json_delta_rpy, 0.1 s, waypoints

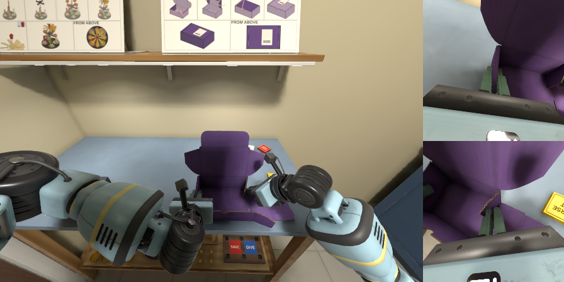R 546 -139 45, 52 38 -77, 59 -80 1, 5. L 531 48 47, 87 -3 -50, -3 -100 1, 9. Base. Camera 232 -1 466, 83 0 -56, 0 -100 0

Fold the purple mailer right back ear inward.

{"right": {"position": {"x": 9.4, "y": 25.8, "z": 0.0}, "rotation": {"roll": 0.2, "pitch": 0.3, "yaw": -11.0}, "grip": 0.07}, "left": {"position": {"x": -0.2, "y": 0.6, "z": -5.9}, "rotation": {"roll": 0.3, "pitch": 0.6, "yaw": 0.5}, "grip": 0.04}, "base": {"forward": -0.2, "left": 0.0, "turn_left": 0.0}}
